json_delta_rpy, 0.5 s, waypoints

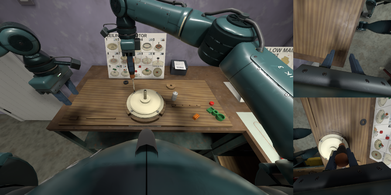R 513 69 224, -1 0 -100, 100 9 -1, 29. L 370 301 173, 1 -1 -100, -100 0 -1, 46. Base. Head 0 48. Camera 107 0 462, 67 0 -74, 0 -100 0

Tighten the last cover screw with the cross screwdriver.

{"right": {"position": {"x": 1.2, "y": 1.2, "z": -6.1}, "rotation": {"roll": 0.1, "pitch": 0.3, "yaw": -67.1}, "grip": 0.01}, "left": {"position": {"x": 0.7, "y": 0.3, "z": -0.6}, "rotation": {"roll": 0.0, "pitch": 0.1, "yaw": 0.0}}, "head": {"pan": -0.1, "tilt": -0.1}}
